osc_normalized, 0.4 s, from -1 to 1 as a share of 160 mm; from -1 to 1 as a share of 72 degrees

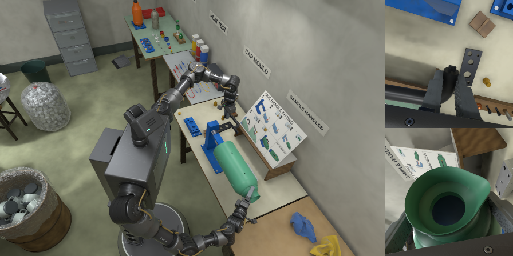R 602 104 191, 36 93 1, 0 1 -100, 101. L 411 617 252, 0 0 -100, -59 81 0, 17. Base. Camera 358 -603 1505, -10 65 -76, 98 18 3

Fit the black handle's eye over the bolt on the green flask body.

[-0.273, 0.414, -0.013, 0.000, 0.000, 0.000, -0.67, 0.000, 0.000, 0.000, 0.000, 0.000, 0.000, 0.84, 0.000, 0.000, 0.000]
